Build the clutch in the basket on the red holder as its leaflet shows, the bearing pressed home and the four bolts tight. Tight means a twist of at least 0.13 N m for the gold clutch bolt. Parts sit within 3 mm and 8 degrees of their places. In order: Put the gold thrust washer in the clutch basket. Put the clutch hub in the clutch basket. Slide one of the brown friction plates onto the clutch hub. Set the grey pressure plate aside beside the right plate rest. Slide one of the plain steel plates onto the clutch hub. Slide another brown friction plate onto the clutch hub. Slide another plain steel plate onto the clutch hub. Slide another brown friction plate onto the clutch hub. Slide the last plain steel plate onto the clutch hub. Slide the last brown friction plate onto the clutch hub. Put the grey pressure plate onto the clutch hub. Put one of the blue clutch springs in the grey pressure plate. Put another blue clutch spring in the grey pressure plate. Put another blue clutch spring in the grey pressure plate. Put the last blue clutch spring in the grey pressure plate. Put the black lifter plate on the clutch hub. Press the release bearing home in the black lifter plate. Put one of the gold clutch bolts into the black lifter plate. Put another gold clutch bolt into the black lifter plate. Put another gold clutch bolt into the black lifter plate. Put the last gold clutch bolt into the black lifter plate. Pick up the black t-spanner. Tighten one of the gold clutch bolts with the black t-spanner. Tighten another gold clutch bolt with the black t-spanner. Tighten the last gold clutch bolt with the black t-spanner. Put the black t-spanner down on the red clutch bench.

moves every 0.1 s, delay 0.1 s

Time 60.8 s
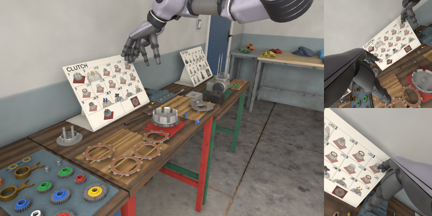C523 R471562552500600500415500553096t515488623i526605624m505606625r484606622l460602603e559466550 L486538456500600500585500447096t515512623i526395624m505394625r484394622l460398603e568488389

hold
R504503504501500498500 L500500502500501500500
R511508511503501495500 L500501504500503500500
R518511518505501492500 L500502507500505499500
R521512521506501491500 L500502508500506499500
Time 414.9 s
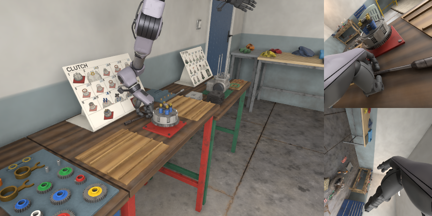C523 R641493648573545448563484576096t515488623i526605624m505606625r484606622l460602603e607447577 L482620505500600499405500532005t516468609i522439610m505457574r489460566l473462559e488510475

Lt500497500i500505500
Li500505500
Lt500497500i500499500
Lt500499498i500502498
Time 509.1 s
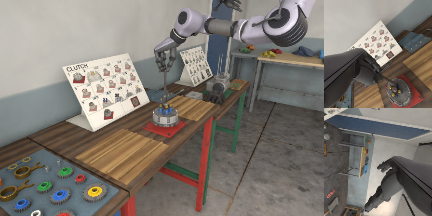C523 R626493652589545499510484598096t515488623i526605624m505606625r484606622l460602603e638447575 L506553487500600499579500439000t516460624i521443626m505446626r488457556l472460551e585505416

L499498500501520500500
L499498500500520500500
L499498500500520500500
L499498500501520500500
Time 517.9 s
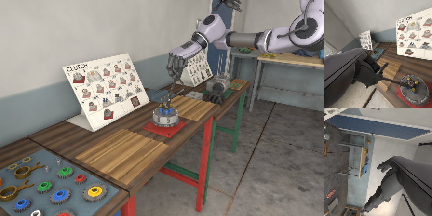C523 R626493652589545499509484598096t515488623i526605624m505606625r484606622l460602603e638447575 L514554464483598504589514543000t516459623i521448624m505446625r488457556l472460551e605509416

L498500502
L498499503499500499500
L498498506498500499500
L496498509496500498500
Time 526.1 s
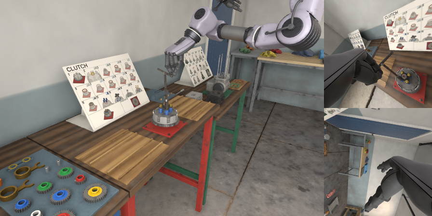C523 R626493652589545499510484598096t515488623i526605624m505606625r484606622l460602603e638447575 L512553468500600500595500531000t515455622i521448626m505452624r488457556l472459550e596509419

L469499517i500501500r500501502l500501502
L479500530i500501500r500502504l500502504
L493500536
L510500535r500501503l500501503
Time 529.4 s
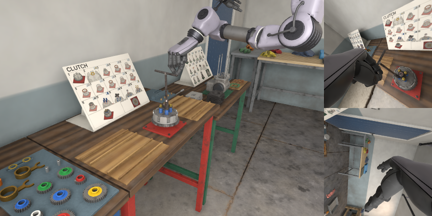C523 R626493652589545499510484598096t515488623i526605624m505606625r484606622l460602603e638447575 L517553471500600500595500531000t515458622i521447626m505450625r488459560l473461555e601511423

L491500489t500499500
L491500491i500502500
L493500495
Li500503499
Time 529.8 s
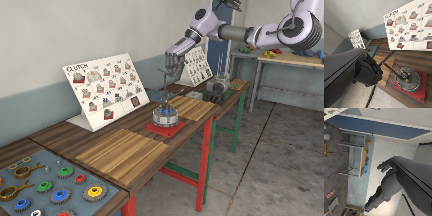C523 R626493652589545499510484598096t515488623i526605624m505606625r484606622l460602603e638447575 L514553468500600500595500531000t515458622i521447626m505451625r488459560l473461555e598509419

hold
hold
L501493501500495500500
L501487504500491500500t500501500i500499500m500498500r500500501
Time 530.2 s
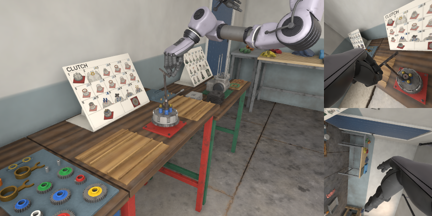C523 R626493652589545499510484598096t515488623i526605624m505606625r484606622l460602603e638447575 L513553467500600500595500531000t515458623i521448626m505451625r488459560l473461555e597509419

L496486511500495500500t499508501i501491501m500491500r500501503l500501502
L489488517499501500500t499513501i501486501m500486500r500501505l500501504
L486491518499505500500t500513501i501488500m500487500l500501504
L488495516500506500500i501494499r500500503
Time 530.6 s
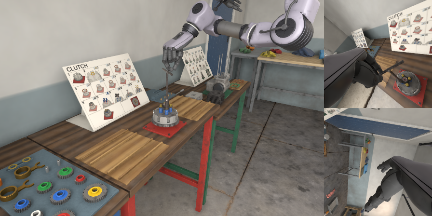C523 R626493652589545499509484598096t515488623i526605624m505606625r484606622l460602603e638447575 L511548472500600500593500537009t514465623i522440627m505442625r489460563l473462557e594510425

L493498509t501503500
L497499503
Lt500499501i500501500
hold
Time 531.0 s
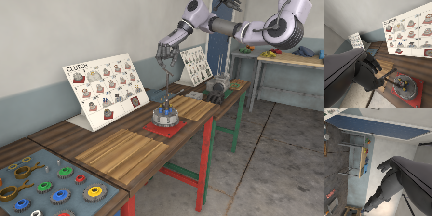C523 R626493652589545499509484598096t515488623i526605624m505606625r484606622l460602603e638447575 L508546476500600500595500532023t515472624i522434626m505435625r489460566l473463559e592510429

hold
hold
L500507500
L500514500t500498500i500503500m500502500
L501517500t500494500i499506500m500505500
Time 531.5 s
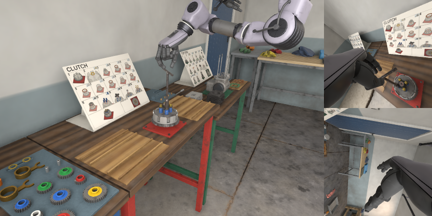C523 R626493652589545499509484598096t515488623i526605624m505606625r484606622l460602603e638447575 L507548476500600500595500532021t515471625i522435626m505435625r489460566l473463559e592510429

L501515500i499507500
L500509500t500494500i499507500m500505500
Lt500495500i499507499m500505500
Lt500495500i499507499m500505500
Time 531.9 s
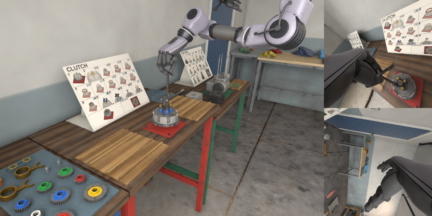C523 R626493652589545499509484598096t515488623i526605624m505606625r484606622l460602603e638447575 L508553476500600500595500532008t515465625i521443626m505441625r489460566l473463559e593511430

Lt500499499i500502499m500505500
Lm500505500
Lt502486495i499507497m500504497r500500499l500500499
Lt503474490i499513495m500508494r500500497l500500497
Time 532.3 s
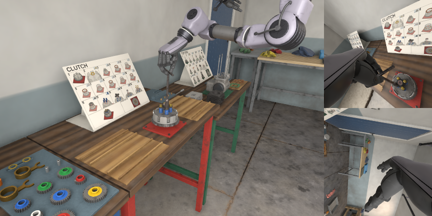C523 R626493652589545499510484598096t515488623i526605624m505606625r484606622l460602603e638447575 L508553476500600500595500532006t514465625i521445625m505445626r489460566l473463559e593511430

L500500500501505500500t505466485i499517493m500512492
L500500500500520500500i499518493m500514493r500500497l500500497
L500499499500532500500t504470486i498518492r500500497l500500498
L500498499500529500500m500515492l500500498
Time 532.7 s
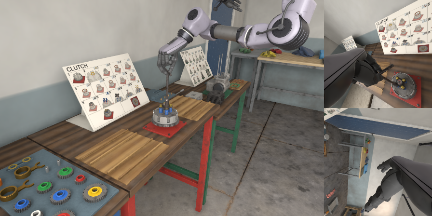C523 R626493653589545499510484598096t515488623i526605624m505606625r484606622l460602603e638447575 L508553476500600500599500513001t515461624i521445626m505444625r489460563l473462556e594510426

L500499500500522500500r500500497l500500498
L500499501501521500500
L500498500501520500500m500514492r500499497l500499498
L500498499501520500500
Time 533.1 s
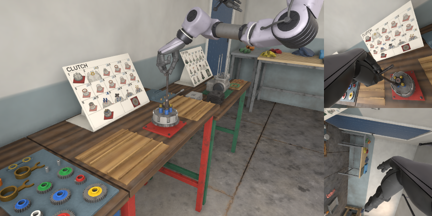C523 R626493653589545499510484598096t515488623i526605624m505606625r484606622l460602603e638447575 L508553476500600500598500478001t514461624i521446626m505445625r489460559l473462554e591506415

L499499500500519500500
L499499500500520500500r500499498l500499499
L500499500501519500500
L500499499501519500500
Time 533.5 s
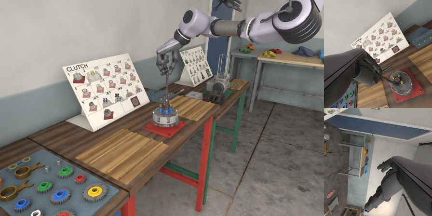C523 R626493653589545499510484598096t515488623i526605624m505606625r484606622l460602603e638447575 L508553476500600500587500451001t514461624i521446626m505445625r488458557l473461552e587502407

L500499500501520500500i498519491r500499499l500499499
L500499500500520500500
L500499500500520500500
L499499500501519500500
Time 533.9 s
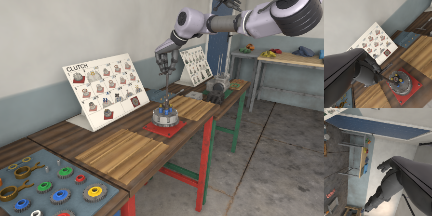C523 R626493652589545499510484598096t515488623i526605624m505606625r484606622l460602603e638447575 L508553476500600500570500428001t516461624i521445626m505446625r488457556l472460551e582496400

L499499500501519500500
L500499500500520500500
L500499500500520500500i498521491m500511494
L500499500500519500500
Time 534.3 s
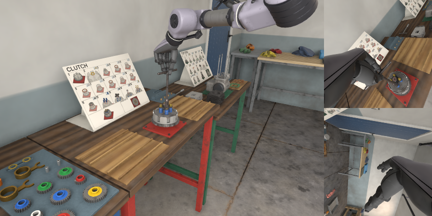C523 R626493652589545499510484598096t515488623i526605624m505606625r484606622l460602603e638447575 L508553476500600500547500412001t517461624i521444626m505447624r488457556l472460551e575491397

L500499499500518500500
L500499500501514500500t500471486i498523489
L499499500501509499500
L500499500500507499500
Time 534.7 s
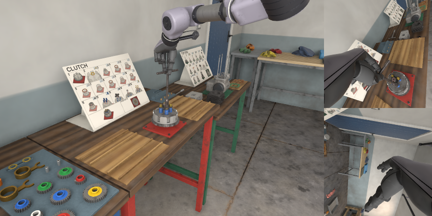C523 R626493652589545499509484598096t515488623i526605624m505606625r484606622l460602603e638447575 L508553476500600500526500403001t518461624i521443627m505447624r488457556l472460551e570487397

L500498500500507500500t498471487m500509495
L500498500500507500500
L499499500500507500500
L499499501500507500500
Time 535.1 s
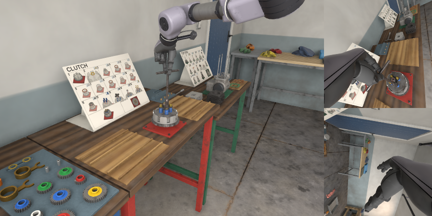C523 R626493652589545499509484598096t515488623i526605624m505606625r484606622l460602603e638447575 L508553475500600500516500401001t518461624i521443627m505447624r488457556l472460551e568486397

L500499500500507500500
L500499500501507500500t497471486
L500499500501508500500
L500499500500508500500
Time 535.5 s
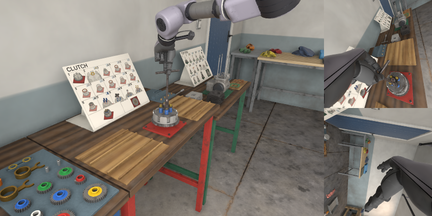C523 R626493652589545499509484598096t515488623i526605624m505606625r484606622l460602603e638447575 L508553475500600500507500400001t518461624i521443627m505448624r488457556l472460551e566486399

L500499500500507500500
L500499500500507500500t496472486i498523490m500508495
L500499500500507500500
L500499501500507500500
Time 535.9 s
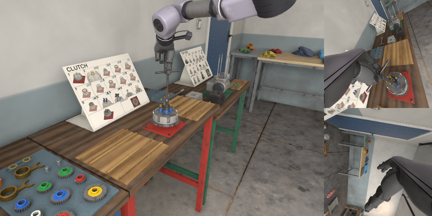C523 R626493652589545499509484598096t515488623i526605624m505606625r484606622l460602603e638447575 L508553475500600500497500400001t518461624i521442627m505447624r488457556l472460551e565486400

L500500500500498500500
hold
Lt495472487i498525489m500508496
hold
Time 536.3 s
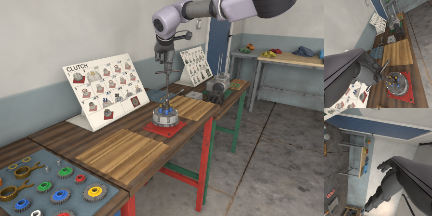C523 R626493652589545499509484598096t515488623i526605624m505606625r484606622l460602603e638447575 L508553475500600500499500400001t517460624i521442627m505447624r488457556l472460551e565486400

hold
L500500500500496500500t497485494i499513495m500504497
L500500500500490500500t501500500i500501500m500500499
L500499501501485500500i500499500m500499500
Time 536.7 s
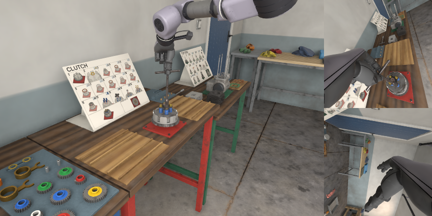C523 R626493652589545499510484598096t515488623i526605624m505606625r484606622l460602603e638447575 L508553475500600499504499400003t515462624i521442627m505446624r488457556l472460551e565486400

L500499501501482500500t502499500
L500500501500480500500t501499499i500499500m500499500
L500500500500480501500t500500499
L500500500500484501500t500504499i500495499m500496499
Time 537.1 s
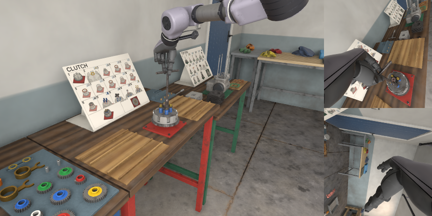C523 R626493652589545499510484598096t515488623i526605624m505606625r484606622l460602603e638447575 L508553476501600500531500405007t517463625i522440627m505444625r488457556l472460551e570487397

L501500500500489500500t499508500i501493499m500491500r500502505l500501504
L500500500500494500500t499508500i501495499m500491501r500501505
L500500500t499504500i500498499m500495501r500501505l500501504
Lr500501505l500501504
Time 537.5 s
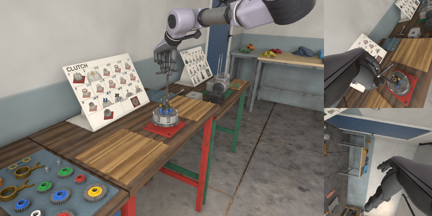C523 R626493652589545499510484598096t515488623i526605624m505606625r484606622l460602603e638447575 L508553476500600500544500410022t516471624i522434626m505435625r488458560l473461554e573489396

Li500501500m500501500r500501505l500501504
Lr500501504
L500497500
L500489500l500500501
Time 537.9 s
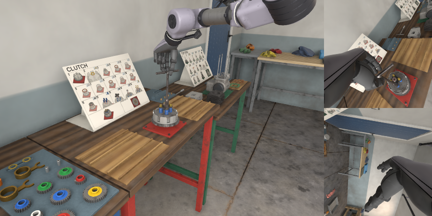C523 R626493652589545499510484598096t515488623i526605624m505606625r484606622l460602603e638447575 L508553476500600500544500410021t516471624i522435626m505436625r489460565l473462559e574489397

L500481500
L499478500
L500481500
L501490500
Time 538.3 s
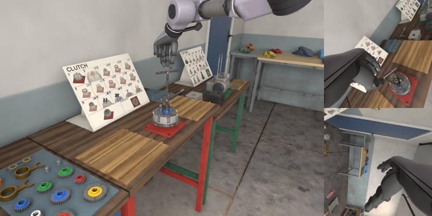C523 R626493652589545499510484598096t515488623i526605624m505606625r484606622l460602603e638447575 L508545476500600500544500410021t516471624i522436626m505436625r489460566l473462559e570484393

hold
L500500500
hold
Li500499500
Lt499506502i501492502m500505496
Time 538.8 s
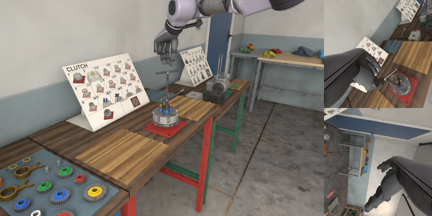C523 R626493652589545499510484598096t515488623i526605624m505606625r484606622l460602603e638447575 L508544476500600500544500410021t516471624i522436626m505436625r489460566l473462559e569482391

Lt499519503i502478503m500517482
Lt499532500i503467500m500519466
Lt500533497i503470497m500514458
Lt501523496i502482496m500502472
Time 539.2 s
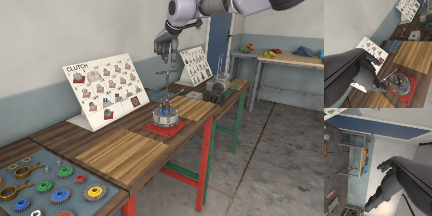C523 R626493652589545499510484598096t515488623i526605624m505606625r484606622l460602603e638447575 L508544476500600500544500410050t514495626i525407628m505455597r489460566l473462559e569482391

Lm500500486
Lm500500495
Lm500501497
hold
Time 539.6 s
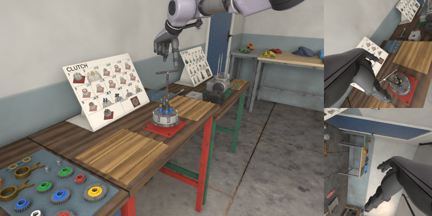C523 R626493652589545499510484598096t515488623i526605624m505606625r484606622l460602603e638447575 L508544476500600500544500410071t515512623i526396625m505456575r489460566l473462559e569482391

L500498500t500492502i500503501
L500494500t499488502i499507501
L500493500t500486501i499510501
Lt500488496i499510500
Lt500491492i499509497
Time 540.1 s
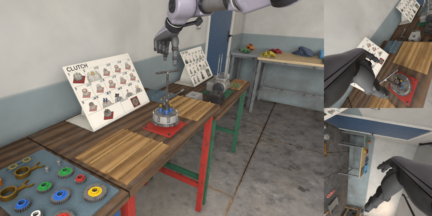C523 R626493652589545499510484598096t515488623i526605624m505606625r484606622l460602603e638447575 L508542476500600500544500410056t515501625i525403626m505457574r489460566l473462559e568480390

Lt500491488i499510492
Lt500491487i499510488
Lt500490491i499509487
Lt500490496i499509492 B500504501
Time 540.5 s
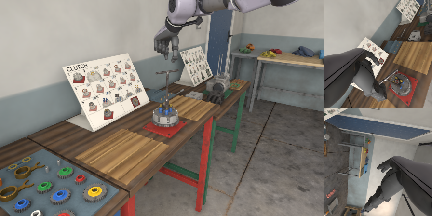C523 R626493652589545499510484598096t515488623i526605624m505606625r484606622l460602603e638447575 L508542476500600500544500410035t515487613i524418618m505457574r489460566l473462559e567479390

Lt500490499i499509496 B501514504
Lt500489500i499510499 B503526508
Lt500491500i499510500 B504538512
Lt500499500i500501499 B505548515
